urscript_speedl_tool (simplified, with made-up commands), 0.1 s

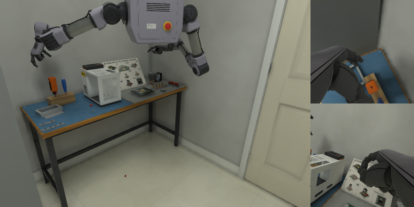R -7 243 1591, -61 79 -6, -67 -47 57, 0, tips 33 78 95, 26 110 121, 5 40 64, -11 38 58, -27 36 55. L -792 244 1366, 10 86 50, 59 -46 67, 96, tips 15 12 123, 26 -106 124, 5 -106 125, -11 -40 66, -27 -38 59. Base. Camera 1353, 0 38 92, 100 -1 0

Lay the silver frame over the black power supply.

right: speedl(in_tool([0.000, 0.000, 0.000, 0.00, 0.00, 0.00]), a=5)
right: rq_move(255)
right: set_thumb([0.000, 0.000, 0.000])
right: set_index([0.000, 0.000, 0.000])
right: set_middle([0.000, 0.000, 0.000])
right: set_ring([0.000, 0.000, 0.000])
right: set_little([0.000, 0.000, 0.000])
left: speedl(in_tool([-0.178, -0.103, 0.102, 0.70, -0.11, 0.84]), a=5)
left: rq_move(0)
left: set_thumb([0.000, 0.000, 0.000])
left: set_index([0.000, 0.000, 0.000])
left: set_middle([0.000, 0.000, 0.000])
left: set_ring([0.000, 0.000, 0.000])
left: set_little([0.000, 0.000, 0.000])
set_base([0.000, 0.000, 0.00])
